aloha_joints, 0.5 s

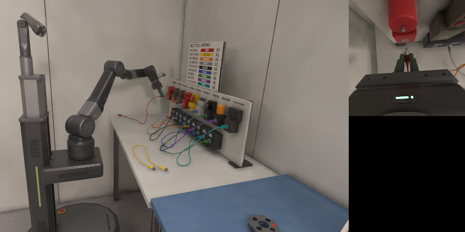R joints -44 50 39 -22 71 48, 688 413 1031, 50 -1 -87, -1 -100 1, 13. Torso joints 346. Base. Camera 71 -1287 1328, 39 89 -25, 92 -38 7
[-0.767, 0.869, 0.676, -0.383, 1.230, 0.833, 0.12, 0.346, 0.000, 0.000, 0.000]

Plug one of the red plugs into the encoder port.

[-0.748, 0.908, 0.604, -0.364, 1.246, 0.795, 0.00, 0.346, 0.000, 0.000, 0.000]
